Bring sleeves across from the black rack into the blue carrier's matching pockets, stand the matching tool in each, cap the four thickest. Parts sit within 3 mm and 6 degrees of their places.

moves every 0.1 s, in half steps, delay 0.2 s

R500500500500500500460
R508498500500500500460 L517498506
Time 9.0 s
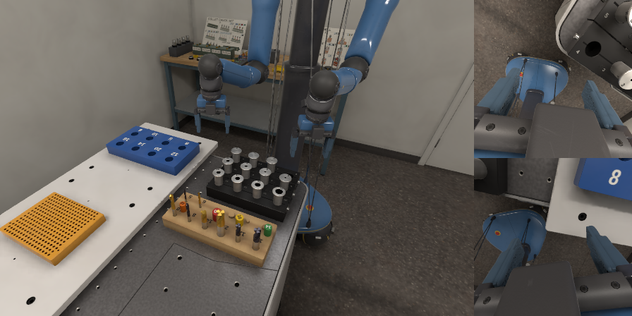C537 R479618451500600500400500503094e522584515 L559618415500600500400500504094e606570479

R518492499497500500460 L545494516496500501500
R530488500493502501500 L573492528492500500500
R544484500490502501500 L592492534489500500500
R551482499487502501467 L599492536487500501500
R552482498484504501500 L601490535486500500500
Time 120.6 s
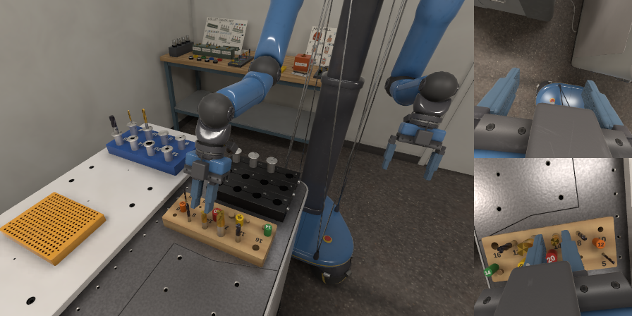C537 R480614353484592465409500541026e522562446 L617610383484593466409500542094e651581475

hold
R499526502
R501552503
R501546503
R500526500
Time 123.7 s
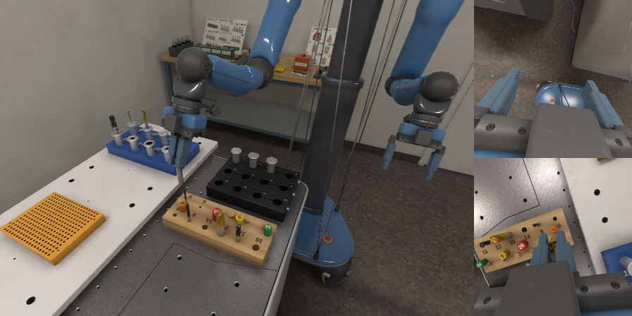C537 R462595373478592469419500558013e517566454 L617610383484593466409500542094e651581475

R431498579502522501500
R430498580502522501500
R430500580500522500500
R429500578500520500500
R429500578500518500500
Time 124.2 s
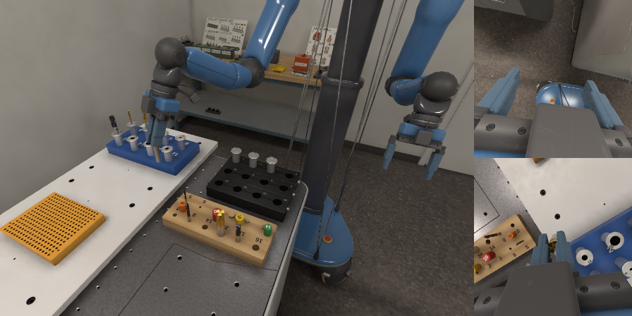C537 R442594395472593475433500575013e511568463 L617610383484593466409500542094e651581475

R429500578500518500500
R431500579502516501500
R434502578501514503500
R447504563499510502500
R459506545500506500500
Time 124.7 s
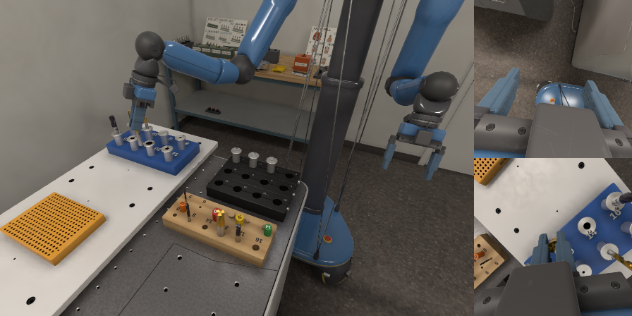C537 R423594416468593480447500585013e503568471 L617610383484593466409500542094e651581475

R479502524
hold
hold
hold
hold
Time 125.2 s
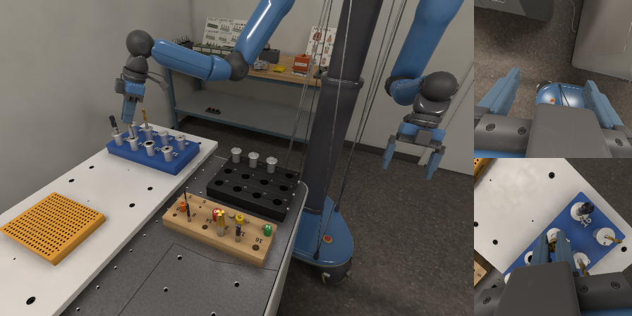C537 R414596427467592481452500588013e500567474 L617610383484593466409500542094e651581475

hold
R500504500
R500510500
hold
hold
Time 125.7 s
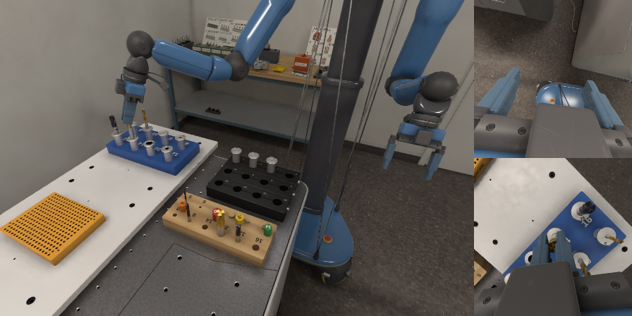C537 R414596427467592481452500588013e500567474 L617610383484593466409500542094e651581475

hold
hold
R500516500
R500534500
R500532500
R500518500
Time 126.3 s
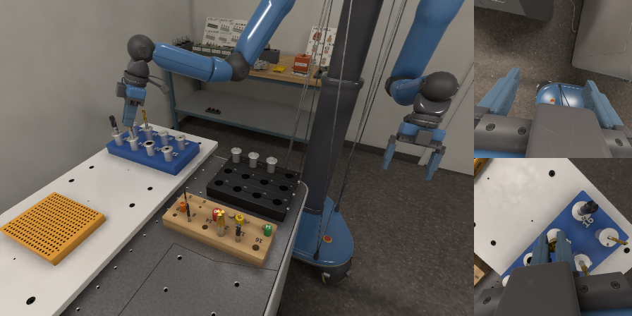C537 R414600427467593481452500588013e500567475 L617610383484593466409500542094e651581475

R502508501
hold
hold
hold
hold
R500502500500500500511
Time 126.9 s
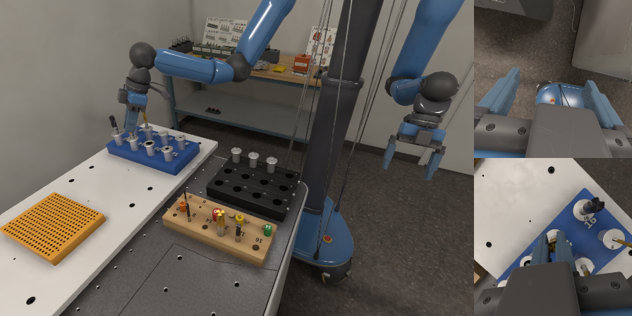C537 R414603427467592481452500588013e501568475 L618610383484593466409500542094e651581475

hold
hold
hold
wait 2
R502480501
R502450501
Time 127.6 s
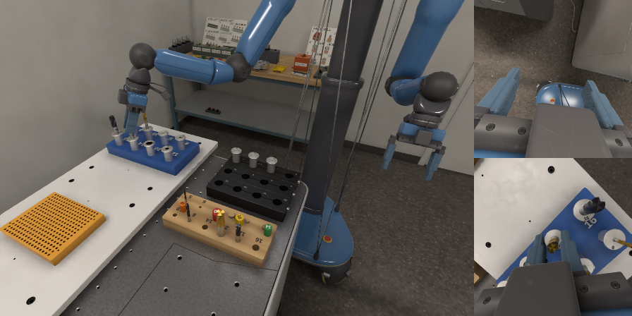C537 R414604427467592481452500588024e501568475 L617610383484593466409500542094e651581475

R501432498
R501428498500496500500
R513442485500494500500
R536470462500492500500
R558488441500488500500
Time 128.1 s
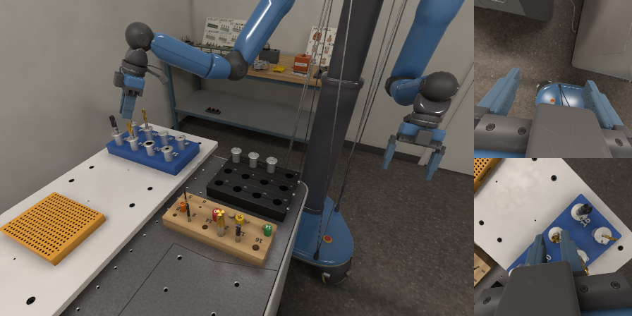C537 R414589426467592480450500587024e499566474 L617610383484593466409500542094e651581475

R572494428501486498500
R576498421501482498500
R577498420500480500500
R576500421500480500500
R576504421500480500500
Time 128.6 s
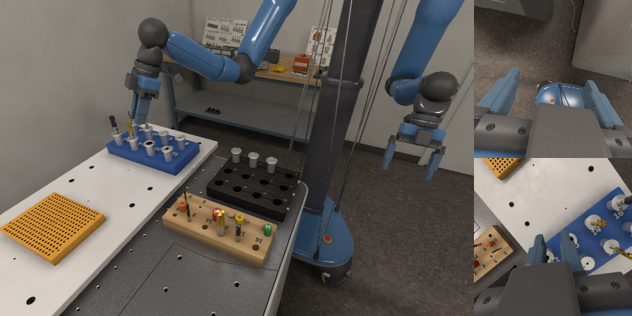C537 R432586408470592477439500579024e504567468 L618610383484593466409500542094e651581475

R576512421500480500500
R575522423498480499500
R572538428498480499500
R564556435500482500500
R552574449500484500500
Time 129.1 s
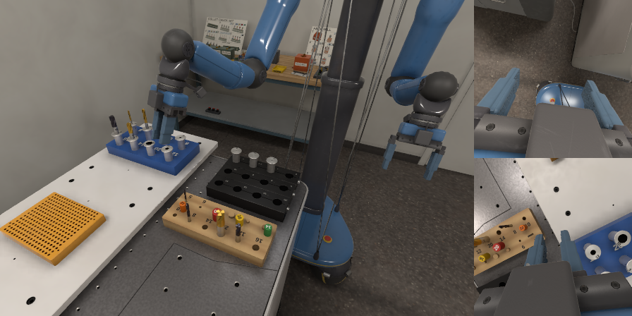C537 R453590386475592471425500566024e513568460 L617610383484593466409500542094e651581475

R538588463498486499500
R523588477498488499500
R511576488
R502550497
R500522500499498502500
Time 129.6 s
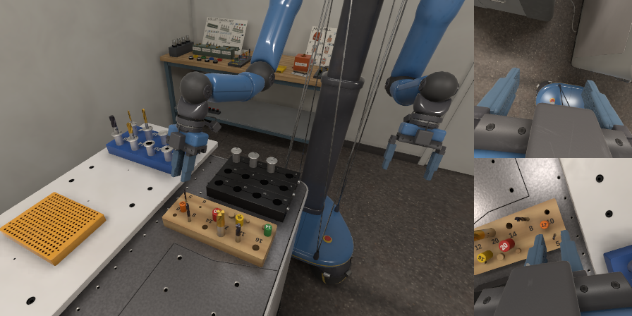C537 R464612375479593469417500556024e520570459 L618610383484593466409500542094e651581475

hold
hold
hold
R499518502
R500536500
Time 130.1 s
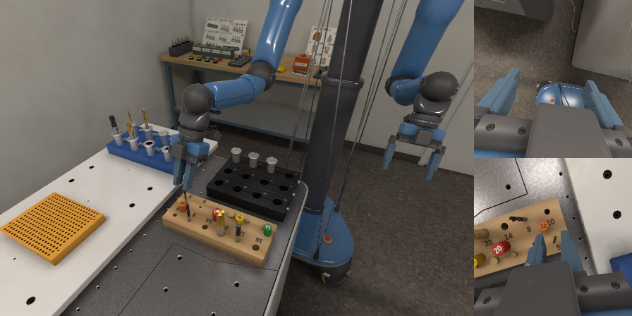C537 R464616375479592468416500555024e520571460 L618610383484593466409500542094e651581475

R502534501
R502522501
R500512500
hold
hold
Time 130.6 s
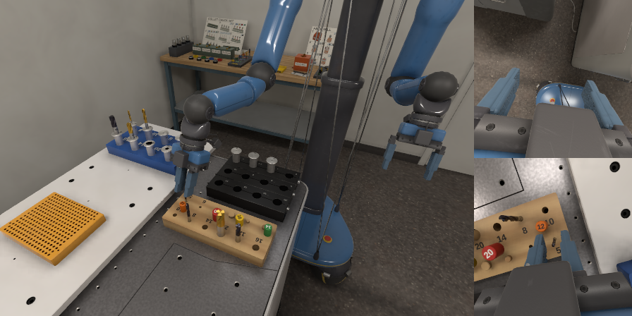C537 R464623375479592468416500555024e521571461 L617610383484593466409500542094e651581475

hold
R502500501500500500476
hold
R500500500
hold
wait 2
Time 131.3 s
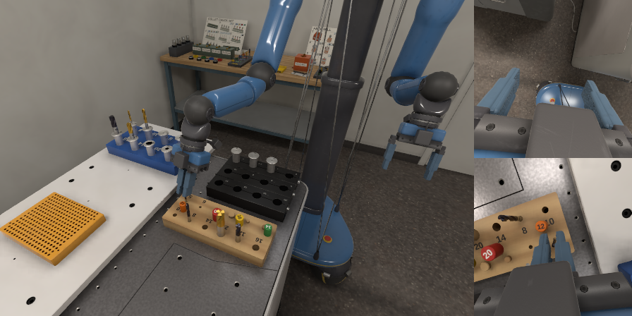C537 R464624375479592468416500555005e521571461 L617610383484593466409500542094e651581475

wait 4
R500468500
R501436503500502500500
R495414514501506498500
R489408526501510498500
R477416547500514500500
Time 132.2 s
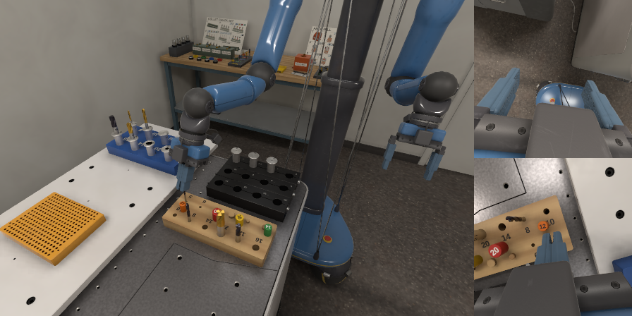C537 R464617375478592468417500555003e521571460 L617610383484593466409500542094e651581475

R468432568500518500500
R461452585500522500500
R457470594500524500500
R454484597501524498500
R456492599503524499500
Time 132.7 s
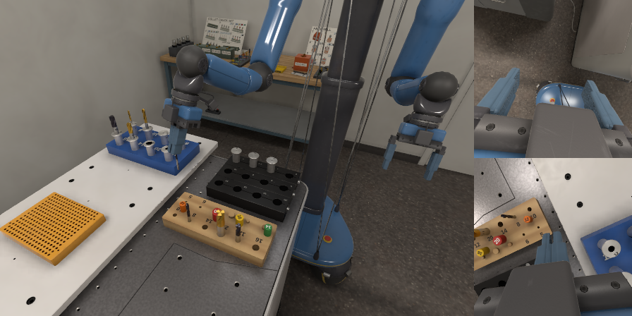C537 R458596390474592471426500567003e519572465 L618610383484593466409500542094e651581475

R455498600502522501500
R455502600500520500500
R455504600500520500500
R457502597502518501500
R464504580502512501500
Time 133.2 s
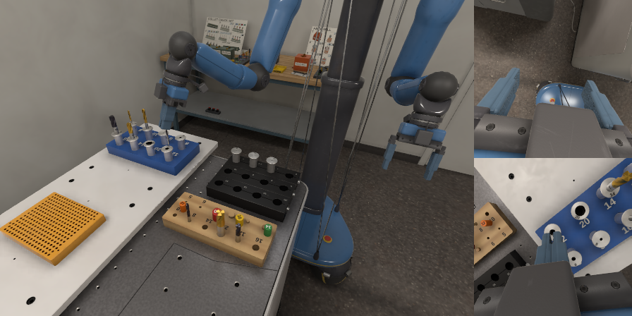C537 R445594417469592477441501581003e518576476 L618610383484593466409500542094e651581475

R475508558
R487506530
R497500508500502500500
hold
hold
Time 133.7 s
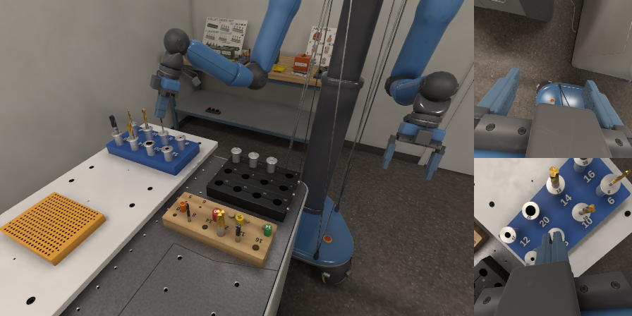C537 R437596436467592480449500586003e518578483 L617610384484593466409500542094e651581475

R500500500
hold
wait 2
R500506500
R501510498
R500506500
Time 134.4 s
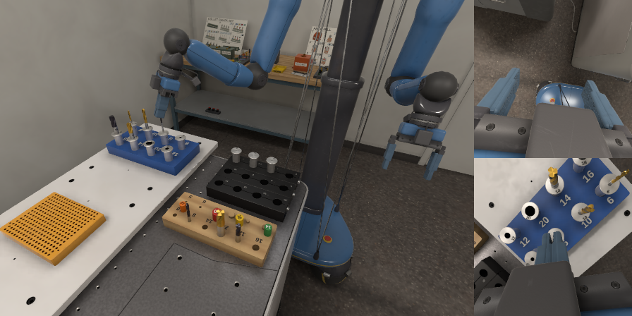C537 R437596436467592480450500586003e518578483 L617610383484593466409500542094e651581475

R500502500
hold
hold
R500516500
R500532500
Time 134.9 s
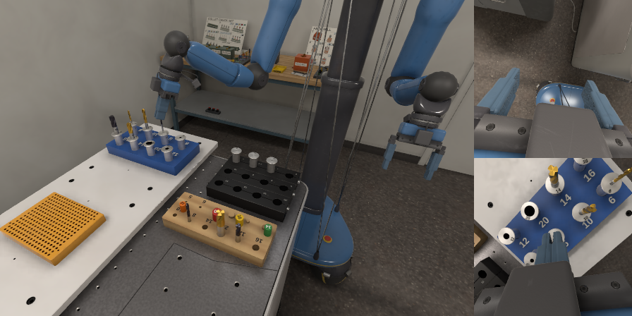C537 R437597436467592480450500586003e518578483 L617610383484593466409500542094e651581475

R499532502
R499520502
R500510500
hold
hold
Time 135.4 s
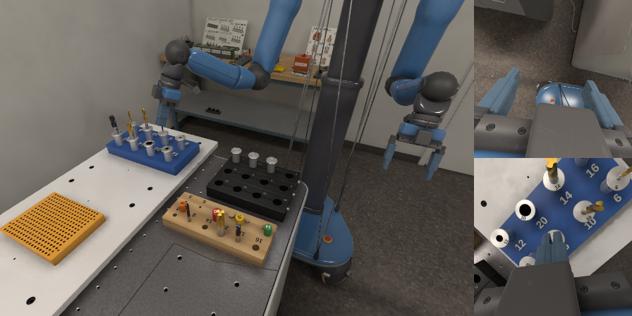C537 R437603436467592480450500586003e520579485 L618610383484593466409500542094e651581475

R500502500500500500528
hold
hold
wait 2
R500498500
hold
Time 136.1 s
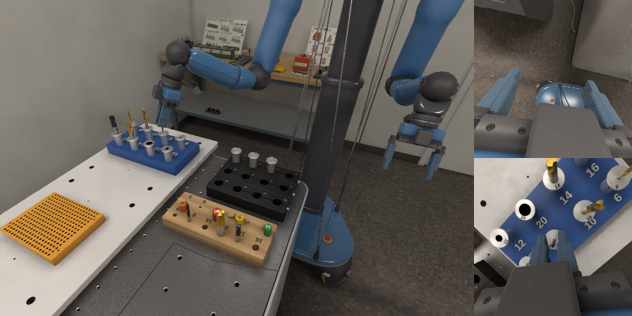C537 R437604436467592480450500586023e520579485 L618610383484593466409500542094e651581475

hold
R500484500
R500458500
R510448485500498500500
R525458461501494498500
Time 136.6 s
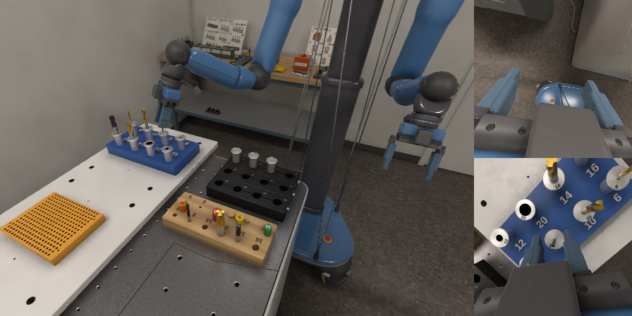C537 R437602436467592480450500586031e520579485 L618610383484593466409500542094e651581475

R539476437501490498500
R550490418500486500500
R557498408500482500500
R558500406500480500500
R557500408500478500500
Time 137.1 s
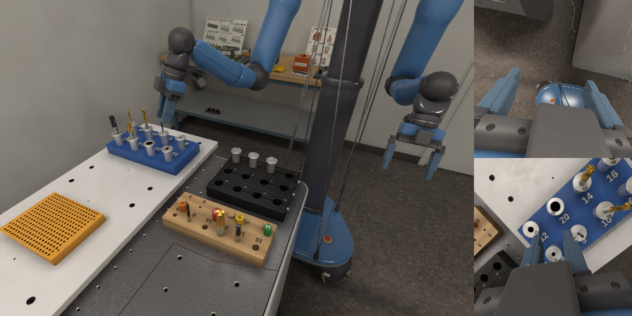C537 R445593423469592478443500582031e519577479 L617610383484593466409500542094e651581475

R557500408500478500500
R557500408498476499500
R557498408498476499500
R557498408498476499500
R558500406500474500500
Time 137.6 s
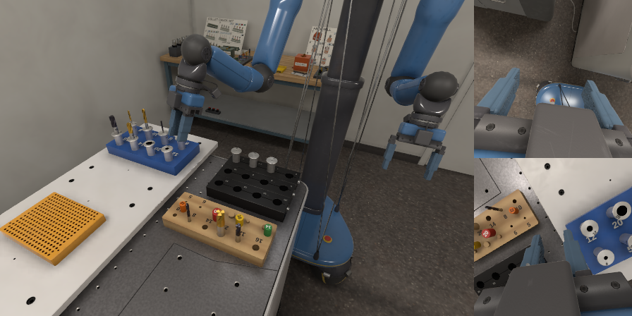C537 R461594397474593473428500569031e521575469 L617610383484593466409500542094e651581475

R558500406500476500500
R557498408498478499500
R555502409497478501500
R557510411499478502500
R554526415500480500500
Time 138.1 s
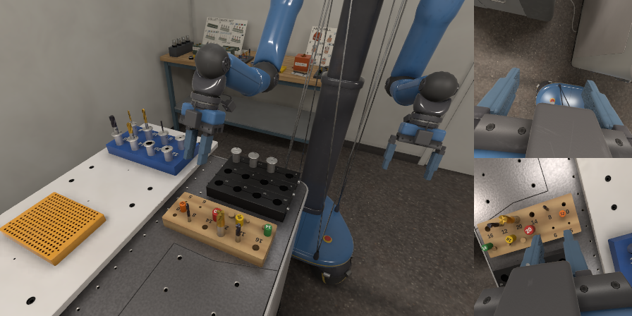C537 R476594371481593468414500551031e523569455 L618610383484593466409500542094e651581475

R548544424498484499500
R534556443498488499500
R519558469498492499500
R505544489
R500522500
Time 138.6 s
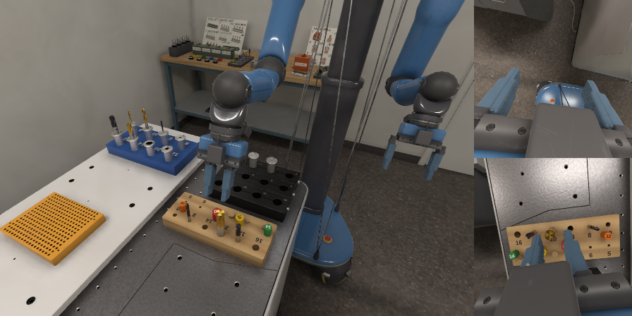C537 R490603349486593465407500536031e526562444 L618610383484593466409500542094e651581475

hold
hold
hold
R500528500
R500552500
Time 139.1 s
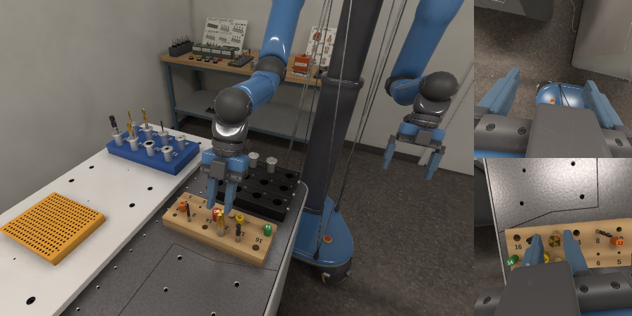C537 R491609348487592464406500535031e526562444 L617610383484593466409500542094e651581475

R501546503
R500524500
R500512500
hold
hold
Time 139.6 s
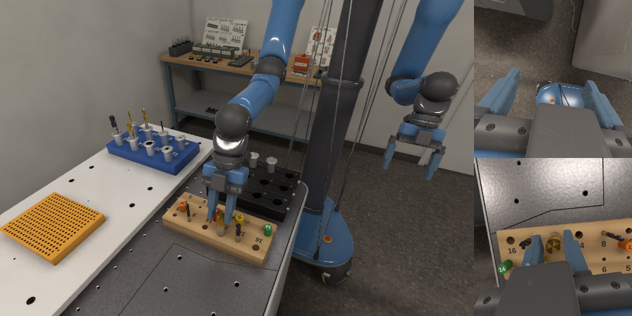C537 R491618348487592464406500535031e526562444 L617610383484593466409500542094e651581475

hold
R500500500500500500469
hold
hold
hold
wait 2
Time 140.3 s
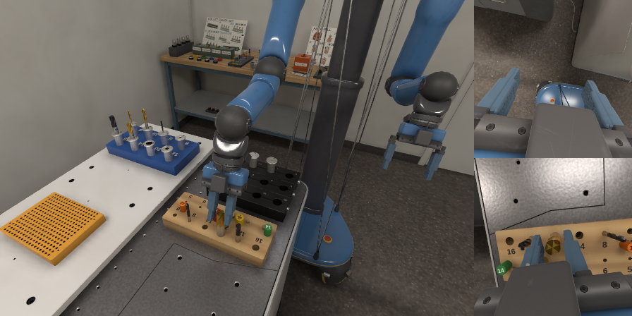C537 R491618348487592464406500535027e526562444 L617610383484593466409500542094e651581475

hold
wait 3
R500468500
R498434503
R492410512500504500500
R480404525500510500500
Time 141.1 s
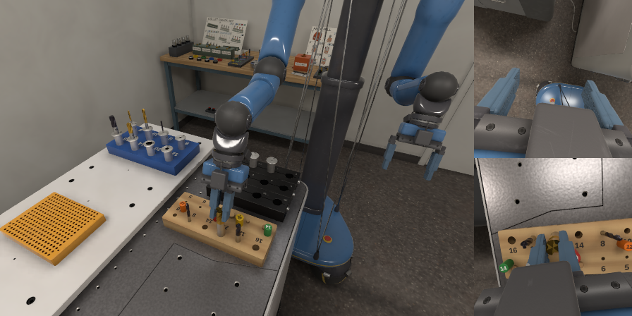C537 R491614348487592464406500535020e526562444 L617610383484593466409500542094e651581475

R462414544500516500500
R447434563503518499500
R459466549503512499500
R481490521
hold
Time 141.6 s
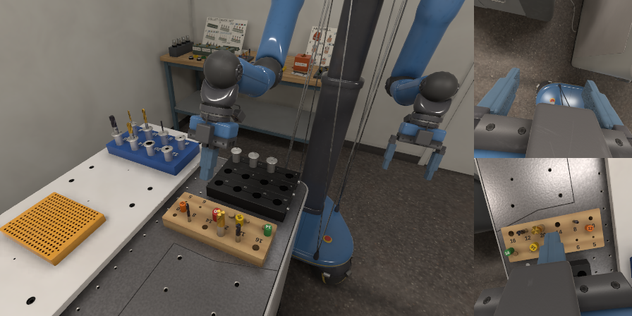C537 R482592358483592466411500545000e523563447 L618610383484593466409500542094e651581475

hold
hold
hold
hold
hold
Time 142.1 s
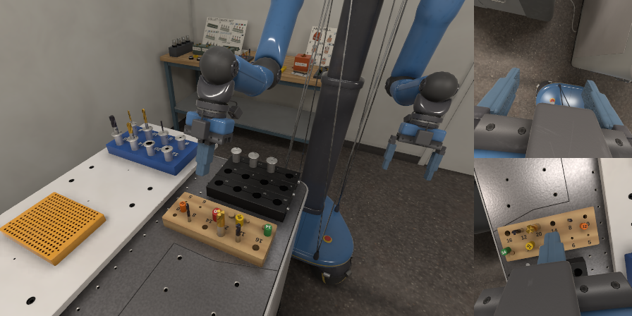C537 R481592359483593466411500546000e522564448 L618610383484593466409500542094e651581475

R514498483500498500532
R531500466500496500500
R540512457500492500500
R540528457500488500500
R530548467499488502500
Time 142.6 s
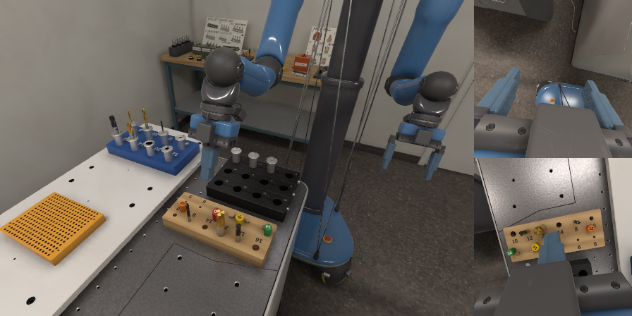C537 R485592355484593466410500544000e523562446 L617610383484593466409500542094e651581475

R518568481499488502500
R508564491500490500500
R504546498
R500524500
hold
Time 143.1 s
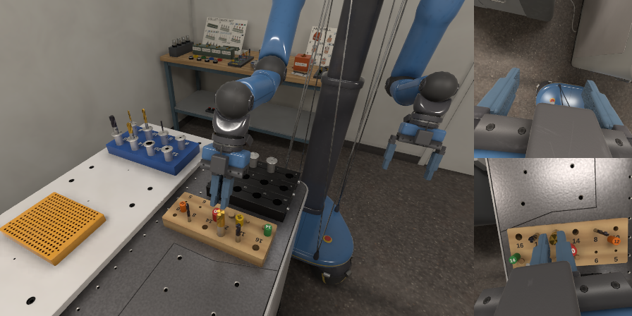C537 R491607348487593465406500534021e526561443 L617610383484593466409500542094e651581475

hold
hold
hold
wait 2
R500528500
R500552500
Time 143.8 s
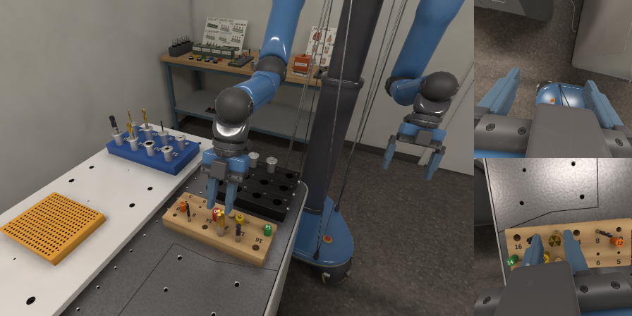C537 R491609348487592464406500534032e526561444 L618610383484593466409500542094e651581475

R501548503
R499526502
R500510500
R500502500
hold
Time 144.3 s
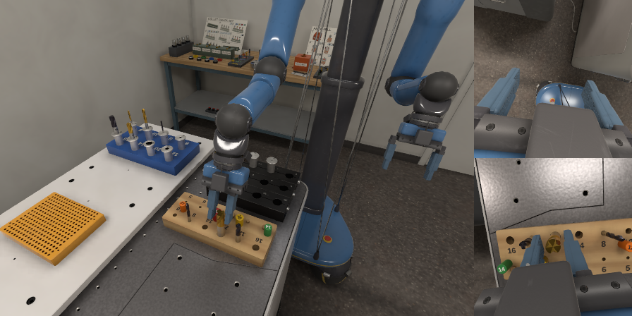C537 R491618348487593464406500534032e526562444 L617610383484593466409500542094e651581475

hold
R500498500500500500468
R500500500
hold
hold
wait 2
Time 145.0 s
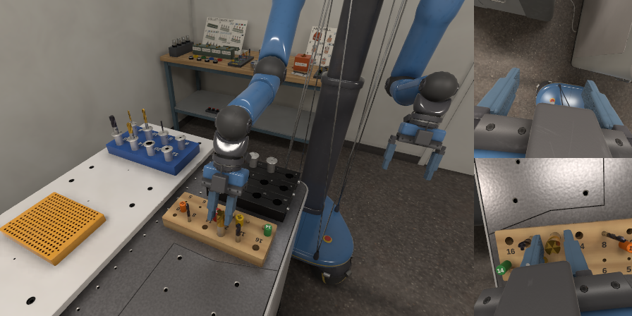C537 R491618348487593464406500534026e526562444 L617610383484593466409500542094e651581475

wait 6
R501500503
hold
hold
R501468503500500500500
R499434504
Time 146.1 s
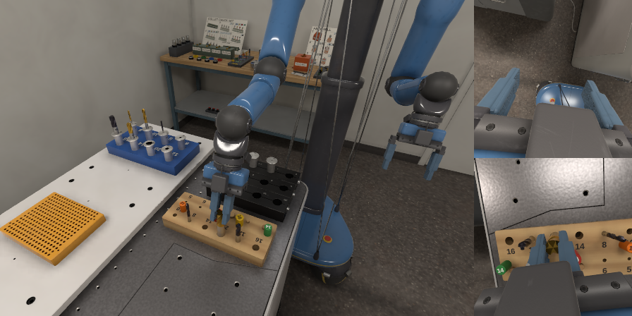C537 R491618348487592464406500534019e526562444 L618610383484593466409500542094e651581475

R490410510500506500500
R480402525500510500500
R462412544500514500500
R446432560500518500500
R437452573500520500500
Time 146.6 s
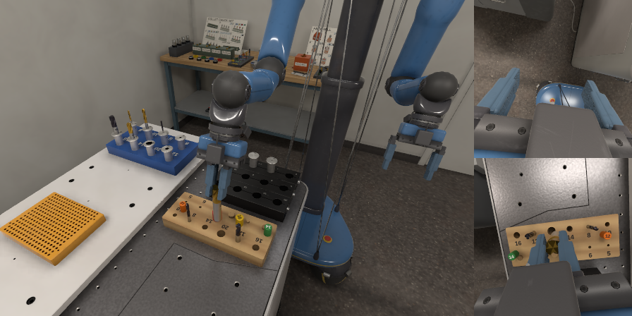C537 R488599352485592465408500539019e525562445 L618610383484593466409500542094e651581475

R429468582500522500500
R426482585500524500500
R426490585500524500500
R426496585500524500500
R425498587502524501500
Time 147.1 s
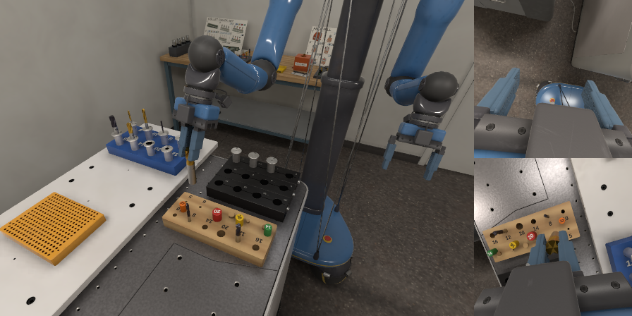C537 R470589373479592468417500556019e520567453 L617610383484593466409500542094e651581475

R428500586502524501500
R429500585500524500500
R428500586500522500500
R426498585499520502500
R428498584499518502500
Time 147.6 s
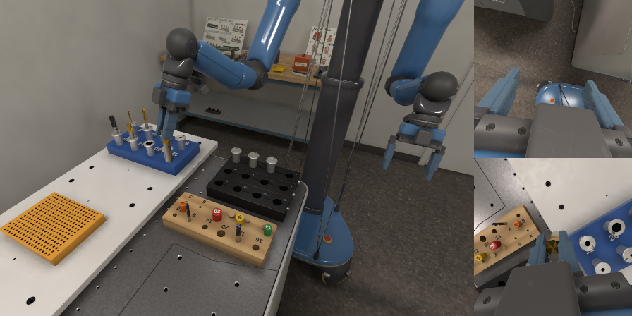C537 R449589396472592474432500574019e515570464 L617610383484593466409500542094e651581475

R431502581502516501500
R444504571502510501500
R459504552500506500500
R479504527
hold
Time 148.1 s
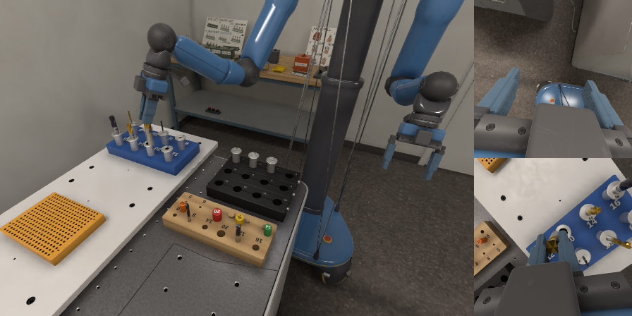C537 R431590418468592478443500582019e509571472 L617610383484593466409500542094e651581475

hold
hold
hold
hold
R499502502
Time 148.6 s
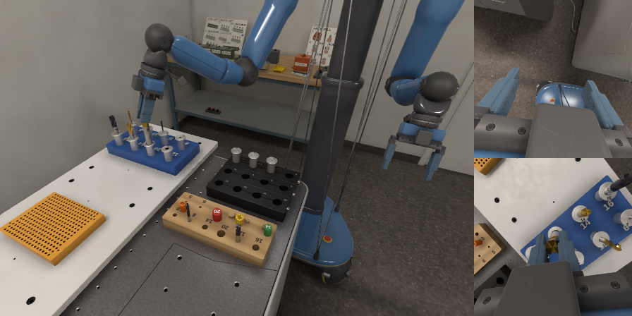C537 R430591419468592478443500582019e508571473 L618610383484593466409500542094e651581475

R497506501
hold
hold
hold
hold
R498498499
